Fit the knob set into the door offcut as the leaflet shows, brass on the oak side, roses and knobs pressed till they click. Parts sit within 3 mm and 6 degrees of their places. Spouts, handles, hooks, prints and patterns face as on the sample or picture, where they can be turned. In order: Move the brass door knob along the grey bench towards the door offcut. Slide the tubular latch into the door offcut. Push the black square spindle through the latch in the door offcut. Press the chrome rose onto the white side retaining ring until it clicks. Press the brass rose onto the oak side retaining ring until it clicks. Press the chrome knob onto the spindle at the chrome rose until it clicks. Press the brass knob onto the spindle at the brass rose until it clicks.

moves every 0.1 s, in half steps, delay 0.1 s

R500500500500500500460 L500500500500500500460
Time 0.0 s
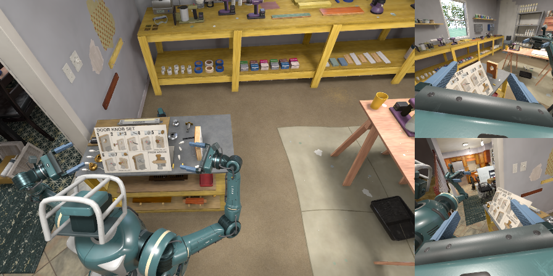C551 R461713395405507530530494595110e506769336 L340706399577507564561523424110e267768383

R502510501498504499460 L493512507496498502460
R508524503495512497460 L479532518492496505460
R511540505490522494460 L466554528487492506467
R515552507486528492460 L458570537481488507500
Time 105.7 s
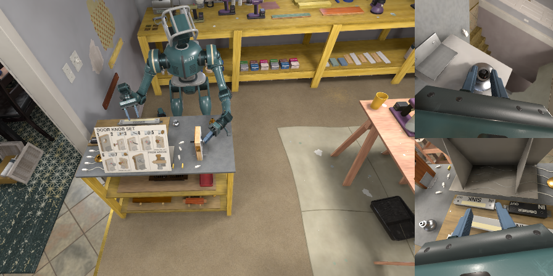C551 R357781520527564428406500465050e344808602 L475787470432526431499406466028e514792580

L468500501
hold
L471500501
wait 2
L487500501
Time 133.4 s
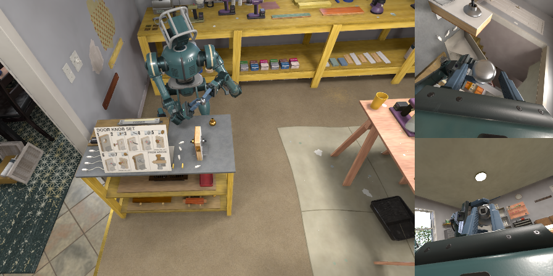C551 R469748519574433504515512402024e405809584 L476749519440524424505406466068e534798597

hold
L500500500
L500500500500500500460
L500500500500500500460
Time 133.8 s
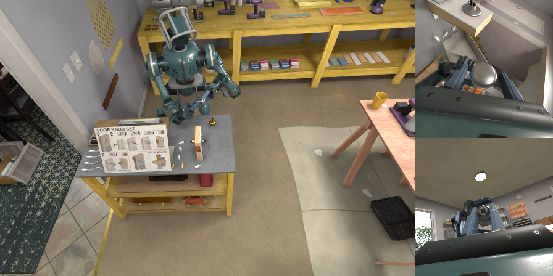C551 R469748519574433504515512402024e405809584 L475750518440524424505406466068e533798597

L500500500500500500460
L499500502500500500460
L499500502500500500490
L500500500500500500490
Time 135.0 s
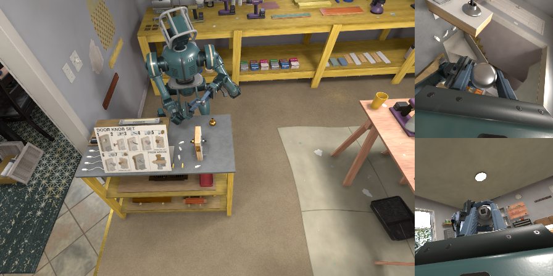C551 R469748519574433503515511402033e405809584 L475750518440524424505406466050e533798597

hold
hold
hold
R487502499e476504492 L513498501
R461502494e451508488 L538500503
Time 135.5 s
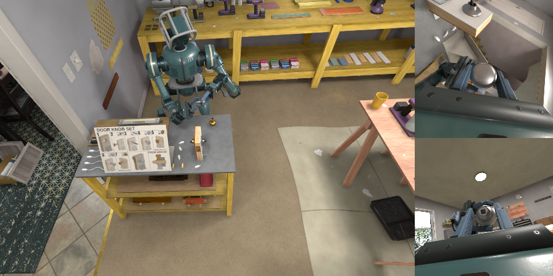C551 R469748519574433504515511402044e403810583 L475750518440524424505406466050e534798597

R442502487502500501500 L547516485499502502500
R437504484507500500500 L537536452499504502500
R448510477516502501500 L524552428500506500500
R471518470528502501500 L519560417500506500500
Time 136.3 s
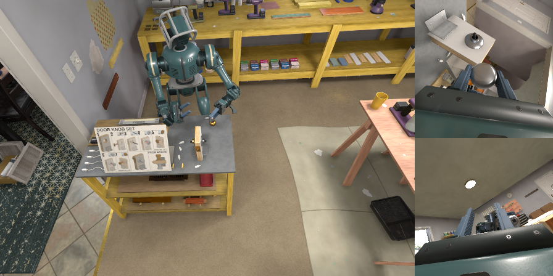C551 R454753509575437482512540409044e390815586 L487770492434524429503406466050e530797593

R493526465537504502500 L516562414500506500500
R492524464537502502500 L515560415498506499500
R492526464538502503500 L512550428498504499500
R492526467538504503500 L509538444500504500500
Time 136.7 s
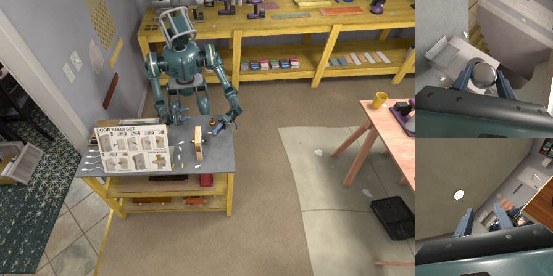C551 R453758502576445466510562422044e386815586 L491782476430524433501406466050e524792585

R492526467537504502500 L505522465
R492526467537502502500 L501508487
R494526468538502503500
R493528470538502503500 L500498500
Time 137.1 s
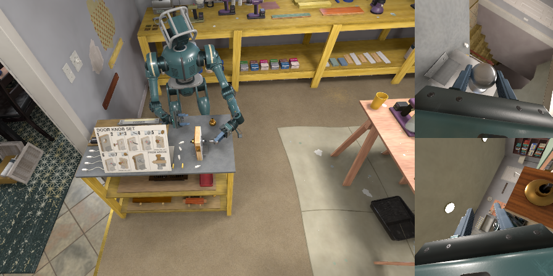C551 R451765494576460448506583445044e371812581 L492788468429524434500406466050e519785578

R493526470536502503500
R495524473534502502500
R493526474532502501500
R490530470536504503500
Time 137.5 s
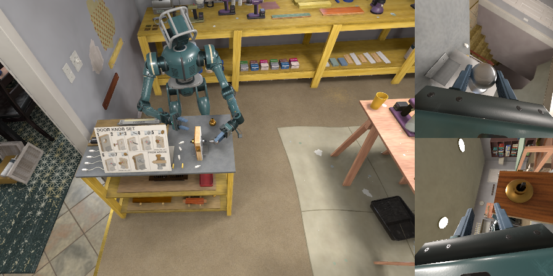C551 R450770488575477438504595469044e352794569 L492788468429524434500406466050e519784578

R490534468537504504500
R488536466539504506500
R492536471540502504500
R492530471538504503500
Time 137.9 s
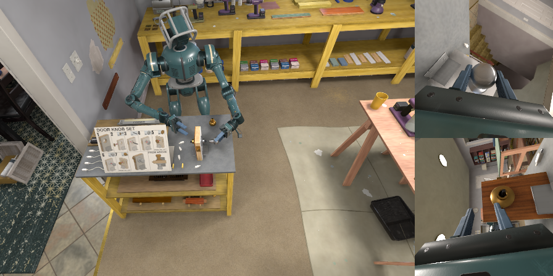C551 R448776482574494433502600493044e346777561 L492788468429524434500406466050e519784578

R492532471538504503500
R494530472537502504500
R493530474537502504500
R493528474538502503500
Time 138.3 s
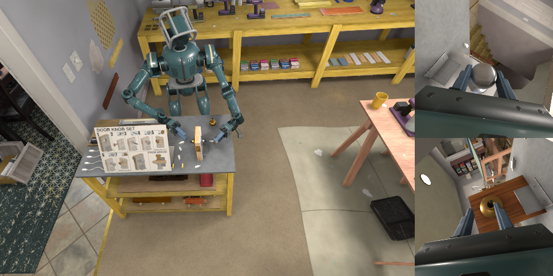C551 R446783474572517432500597524044e349756555 L492788468429524434500406466050e519784578

R492526476534502502500
R493520481527504503500
R496514488520502503500
R499506494
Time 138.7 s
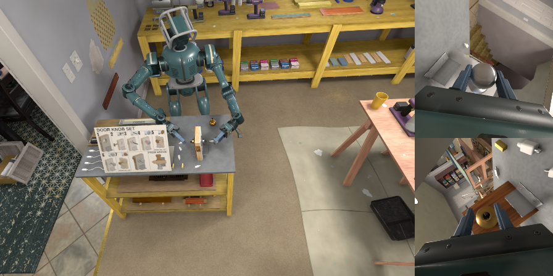C551 R445788470570533437499589546044e355744552 L492788468429524434500406466050e519784578

hold
hold
hold
hold
R503500499500500500460 L499498502
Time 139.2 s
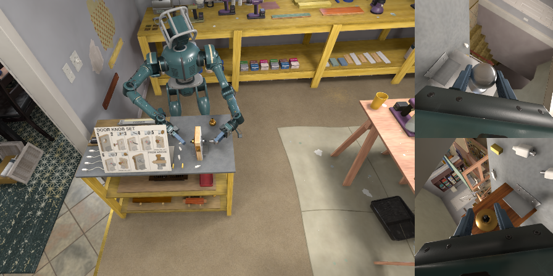C551 R444789469570535438499588548044e355743552 L492788468429524434500406466050e519784578

R510498499501500498460 L493498503
R519496500501500498460 L488498504501500498500
R523496500499500497465 L485498505
R522496499 L488496504
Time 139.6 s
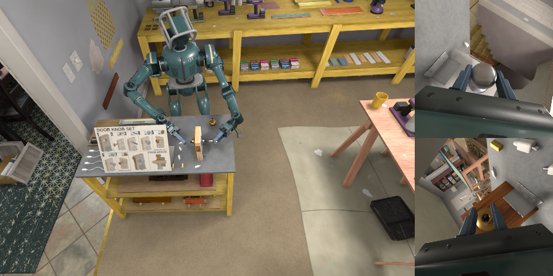C551 R447788469571534438500588548021e358744551 L490787469429525434499406465050e519786579

R517498499 L492498502
R514498500
R512500500
R509500501
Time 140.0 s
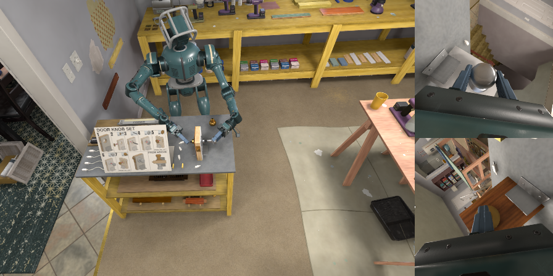C551 R451788469571534438500588548000e360744551 L489787469429525434499406465050e519786579

R504500500
hold
hold
L497498501
L494498501499500497500
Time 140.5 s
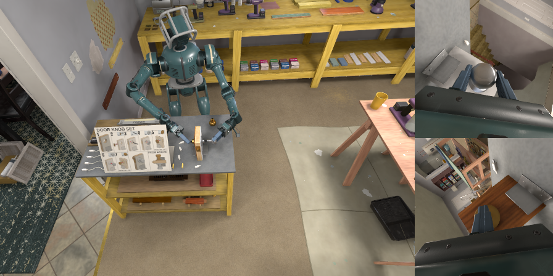C551 R452788469571534438500588548000e361744551 L488787469429525434499406465050e519786579

L490500501
L488498500
L488498500
L488498500
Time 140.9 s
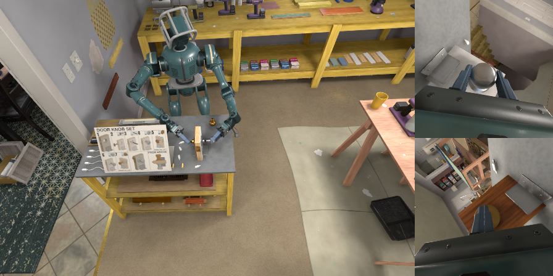C551 R452788469571534438500588548000e361744551 L486787469429526434498406465050e519786579

R500500500 L488500500
L488498500
L488498500
L488498500
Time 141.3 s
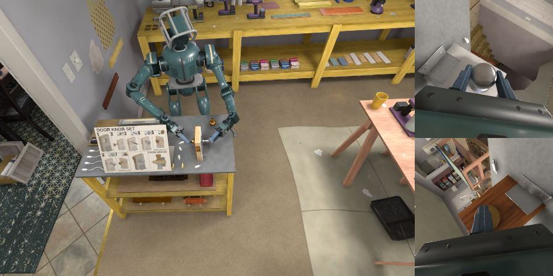C551 R452788469571534438500588548000e361744551 L484787469429526434498406465050e518787579

L490500501e488506497
L490498501e488506497
L488498500e494502499
L488498500
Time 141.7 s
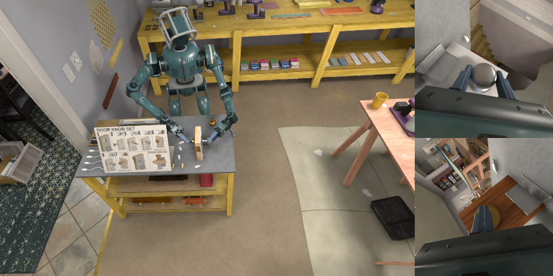C551 R452788469571534438500588548000e361744551 L482787469430526434498406465050e516788579

L484498499
L500500500
L500498500
hold
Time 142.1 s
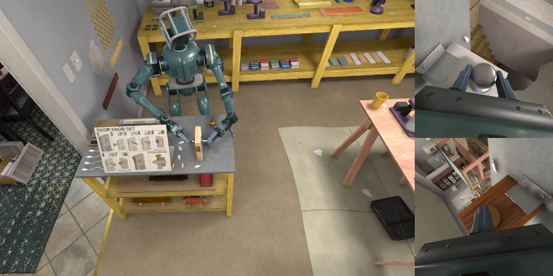C551 R452788469571534438500588548000e361744551 L482787469429526434498406465050e516788579

L497498501
hold
hold
R487500501500500500540 L490498501
R474500500500500500540 L483498501
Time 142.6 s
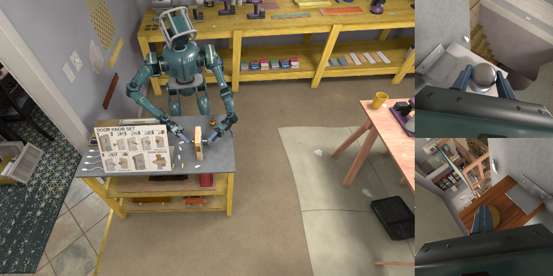C551 R452788469571534438500588548000e361744551 L482787468430526434498406465050e516788579

R469498500500500500540 L476498501
R475500503498500499533 L468498501
R483500501 L470498503501504503500
hold
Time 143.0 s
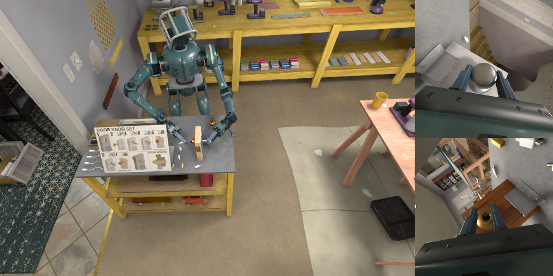C551 R446788469571533438500588547038e356745552 L482787468431526433498406466050e516788579

hold
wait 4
R494498501
hold
R496500500
